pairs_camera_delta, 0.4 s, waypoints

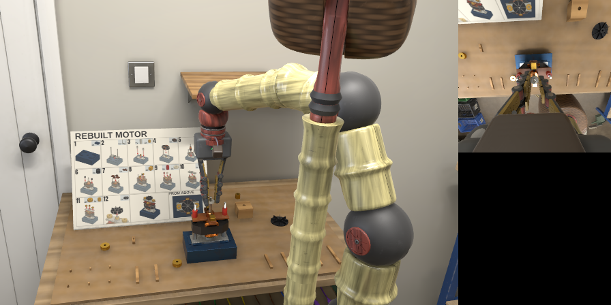R -49 119 1194, -4 92 39, 97 -5 22, 17. Base. Camera 766, 5 -92 -39

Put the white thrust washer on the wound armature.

position x=+0 y=+4 z=+1 rotation rx=+0.1 ry=+0.4 rz=+0.3 grip=-8 | base forward=+0 left=+0 turn_left=+0.0
